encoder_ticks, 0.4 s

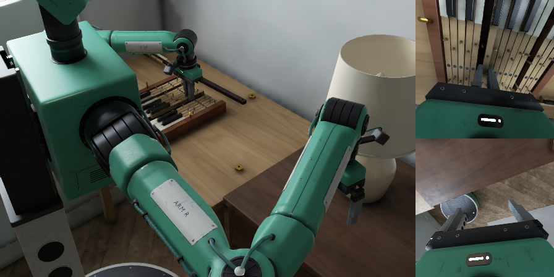R joints 18 88 -5 120 -85 102 -149, 416 -479 1058, 0 0 -100, 0 -100 0, 110. L joints 37 60 -47 110 -114 93 50, 505 363 833, -1 0 -100, -17 99 0, 11. Torso joints 638. Base. Camera -146 -1037 1824, 36 71 -61, 87 -49 -5
2256,3045,1988,3417,1078,3212,356,110,2468,2728,1510,3299,752,3102,2615,11,638,0,0,2048

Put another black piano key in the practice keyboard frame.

2255,3046,1988,3417,1078,3212,356,110,2468,2728,1510,3299,752,3104,2617,26,638,0,0,2048
